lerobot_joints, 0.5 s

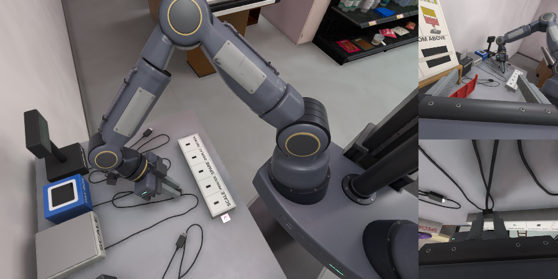R joints 60 41 34 94 -22 78 21, 326 -362 52, -38 50 -78, -61 -77 -18, 17. L joints 9 22 -7 112 66 77 55, 431 100 283, 13 -98 -16, -97 -15 17, 110. Torso joints 525. Base. Camera 451 -147 649, -44 -37 -82, -70 71 5
{"right_j1.pos": 60.1, "right_j2.pos": 41.3, "right_j3.pos": 33.6, "right_j4.pos": 94.1, "right_j5.pos": -22.5, "right_j6.pos": 78.1, "right_j7.pos": 20.8, "right_grip.pos": 15, "left_j1.pos": 8.7, "left_j2.pos": 21.9, "left_j3.pos": -7.1, "left_j4.pos": 111.7, "left_j5.pos": 66.1, "left_j6.pos": 76.9, "left_j7.pos": 54.5, "left_grip.pos": 100, "t1.pos": 524.8, "forward.pos": 0.0, "left.pos": 0.0, "turn_left.pos": 0.0}

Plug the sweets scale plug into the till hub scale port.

{"right_j1.pos": 66.2, "right_j2.pos": 32.8, "right_j3.pos": 41.8, "right_j4.pos": 100.8, "right_j5.pos": -21.7, "right_j6.pos": 73.5, "right_j7.pos": 2.6, "right_grip.pos": 0, "left_j1.pos": 8.7, "left_j2.pos": 22.0, "left_j3.pos": -7.1, "left_j4.pos": 111.7, "left_j5.pos": 66.1, "left_j6.pos": 76.9, "left_j7.pos": 54.5, "left_grip.pos": 100, "t1.pos": 524.8, "forward.pos": 0.0, "left.pos": 0.1, "turn_left.pos": 0.0}
